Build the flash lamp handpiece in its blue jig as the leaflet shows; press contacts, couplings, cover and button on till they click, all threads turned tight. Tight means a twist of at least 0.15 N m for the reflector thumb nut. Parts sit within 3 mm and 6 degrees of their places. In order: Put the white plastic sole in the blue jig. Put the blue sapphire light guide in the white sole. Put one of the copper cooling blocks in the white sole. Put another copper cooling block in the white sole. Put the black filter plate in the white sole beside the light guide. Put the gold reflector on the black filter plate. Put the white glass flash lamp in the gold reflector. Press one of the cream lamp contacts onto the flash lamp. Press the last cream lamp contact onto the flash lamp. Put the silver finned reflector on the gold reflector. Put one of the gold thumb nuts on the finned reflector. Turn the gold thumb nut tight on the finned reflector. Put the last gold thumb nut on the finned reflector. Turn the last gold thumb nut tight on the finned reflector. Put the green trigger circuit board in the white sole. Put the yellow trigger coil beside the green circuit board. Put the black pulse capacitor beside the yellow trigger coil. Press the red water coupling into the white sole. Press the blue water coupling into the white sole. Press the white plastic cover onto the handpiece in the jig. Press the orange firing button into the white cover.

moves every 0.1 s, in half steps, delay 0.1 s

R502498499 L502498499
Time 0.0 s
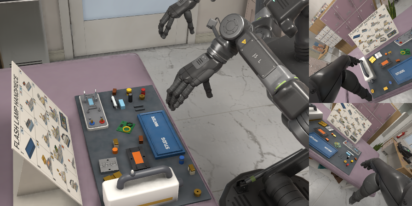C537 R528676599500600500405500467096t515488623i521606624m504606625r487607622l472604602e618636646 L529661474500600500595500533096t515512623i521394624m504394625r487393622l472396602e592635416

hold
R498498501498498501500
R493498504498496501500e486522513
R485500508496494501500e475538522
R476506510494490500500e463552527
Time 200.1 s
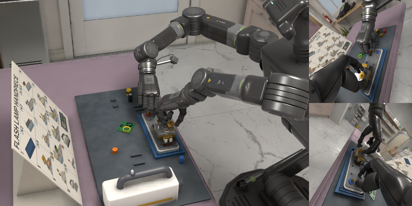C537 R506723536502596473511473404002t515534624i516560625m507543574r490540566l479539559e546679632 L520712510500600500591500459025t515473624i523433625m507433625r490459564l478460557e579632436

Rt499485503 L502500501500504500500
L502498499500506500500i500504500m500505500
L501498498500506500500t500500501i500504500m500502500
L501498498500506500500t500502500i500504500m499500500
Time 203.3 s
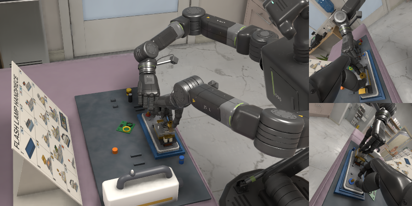C537 R506724536502596473511473404002t515534624i516560625m507543574r490540566l479539559e546679632 L520712510500600500560500420019t517471624i524438625m505437625r490457556l478459551e577644427

L500498500500428500500e521404558
L502498501500430500500t500501500i500499500m500498500r500501502l500501501e507444548
L502498501500434500500t499501501i500498500m501498500r500503503l501502505e496482528
L500498500502458501500t498501501r500502506l500501504
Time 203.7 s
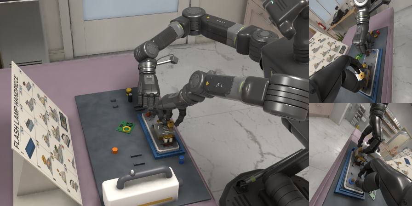C537 R506723536502596473511473404002t515535624i516560625m507543574r490540566l479539559e546679632 L520712510499600500590501456022t517472624i524436625m505435625r490458558l478460552e579631436

Rt500484502 Lr500501504l500501503
Ll500501505
Lr500500502
Rt499485503 Li499499500
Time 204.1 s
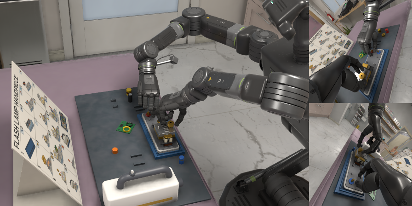C537 R506724536502596473511473404003t515534624i516560625m507543574r490540566l479539559e546679632 L520712510499600500593501464024t515473624i524434625m506434625r490459562l478461558e579632437

Rt499485503 Lr500500502
Lt500497500i500501500m500502500r500500503
L501500498500502500500t500495500i500503500m500504500
L501500498500504500500
L501500498500506500500t499496500i500503500m500504500
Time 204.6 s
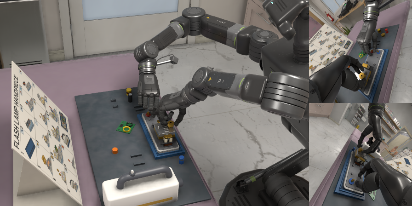C537 R506724536502596473511473404003t515534624i516560625m507543574r490540566l479539559e546679632 L520712510499600500593501463020t516471624i524436625m506437625r490460565l478461559e579632437

L502498499500506500500t499501500i500503501m500504501
L502498499500506500500m500500501
L502500501500508500500i500504501m500499500
L500500500500520500500i500504500
